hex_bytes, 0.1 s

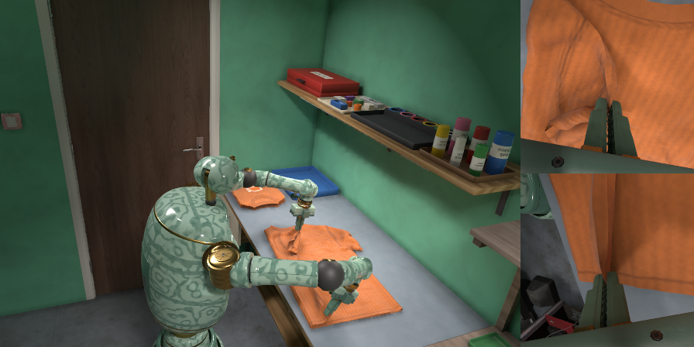R 305 1061 1113, -47 87 -18, 81 50 30, 3. L 236 1025 1629, -14 99 -6, 93 15 34, 4. Base. Camera 1107, 2 42 91, 100 -5 0

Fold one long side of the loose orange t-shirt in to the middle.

80382D81C8438017FEF4E80283D86B8137FF7FFF38800800800
